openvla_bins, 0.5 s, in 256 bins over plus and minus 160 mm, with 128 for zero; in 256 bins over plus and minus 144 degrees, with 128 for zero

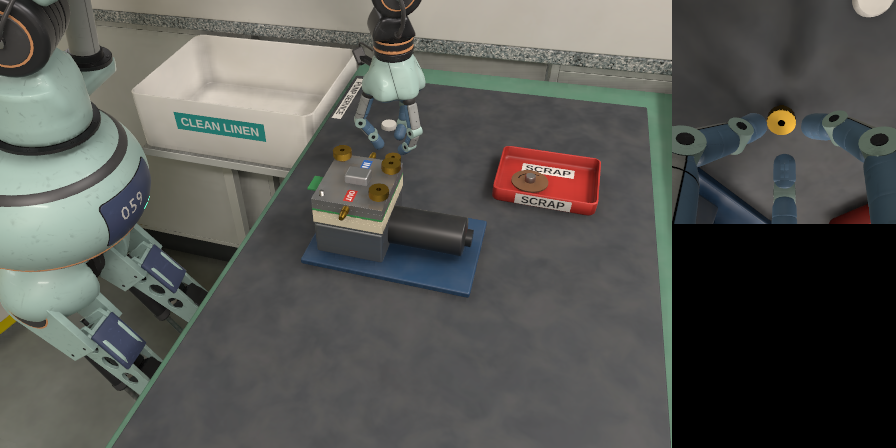R 94 -138 980, 7 75 65, 100 -9 0, 31, tips 0 -23 147, 20 12 146, -20 12 146. Base. Camera 603, -6 -75 -66

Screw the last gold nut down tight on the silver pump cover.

128 145 141 128 128 128 54 128 128 128 128 128 128 128 128 128 128 128 128
